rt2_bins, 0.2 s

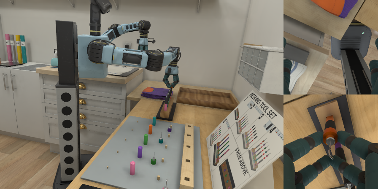R 538 -37 143, 0 0 -100, 72 -69 1, 12, tips 18 -15 130, 19 14 131, -19 5 127, -19 -6 127. L 393 225 299, 0 0 -100, 0 -100 0, 112, tips 19 66 131, 19 -66 131, -19 -66 131, -19 66 131. Base. Camera 66 -1250 466, 22 93 -29, 98 -21 6

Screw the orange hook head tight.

0 127 131 128 128 128 87 255 128 128 128 128 128 128 128 128 128 128 128 128 128 128 128 128 128 128 0 128 128 128 128 128 128 128 128 128 128 128 128 128 128 128
